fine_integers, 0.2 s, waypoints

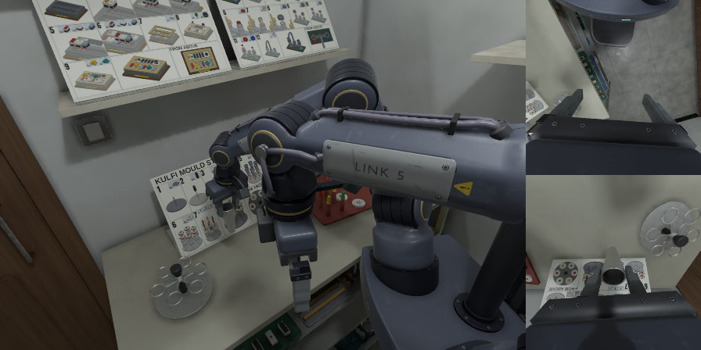R 501 -354 226, 14 -22 -97, 84 54 -1, 43. L 377 25 376, 0 0 -100, 0 100 0, 110. Base. Camera 424 317 727, -5 -86 -51, -99 11 -9
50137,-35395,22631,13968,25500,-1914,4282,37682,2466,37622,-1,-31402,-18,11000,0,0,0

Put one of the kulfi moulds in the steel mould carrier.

56271,-31545,23345,12129,26357,-1676,3305,37682,2463,37615,-1,-31405,-10,11000,2,-4,3
